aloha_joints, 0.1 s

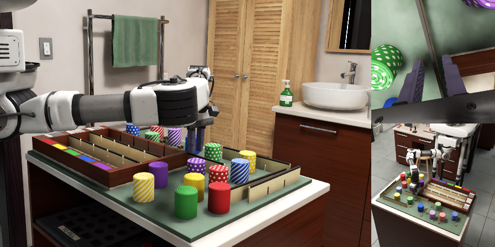R joints 55 95 -86 96 96 -94 -50, 766 -64 77, -1 0 -100, -100 -2 1, 26. Torso joints 621. Base. Camera -63 -834 405, 70 69 -22, 71 -71 3
[0.962, 1.658, -1.499, 1.674, 1.669, -1.638, -0.877, 0.24, 0.621, 0.000, 0.000, 0.000]

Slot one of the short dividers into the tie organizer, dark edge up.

[0.964, 1.620, -1.527, 1.684, 1.629, -1.612, -0.873, 0.24, 0.621, 0.000, 0.000, 0.000]
